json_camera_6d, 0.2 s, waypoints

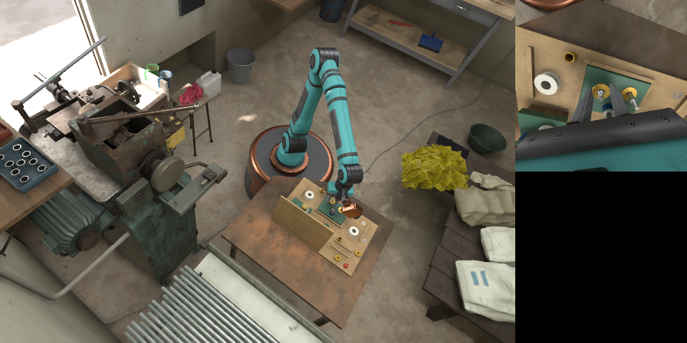R 353 135 1446, -13 56 82, 99 16 4, 30. Base. Camera 2077, 13 -56 -82
{"arm": {"position": [0.353, 0.135, 1.446], "rotation": [0.110, -0.815, 0.569, 0.986, 0.163, 0.044], "gripper": 0.030}, "base": [0.000, 0.000, 0.000]}

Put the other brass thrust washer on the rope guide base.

{"arm": {"position": [0.351, 0.144, 1.460], "rotation": [0.108, -0.814, 0.571, 0.986, 0.162, 0.045], "gripper": 0.026}, "base": [0.000, 0.000, 0.000]}
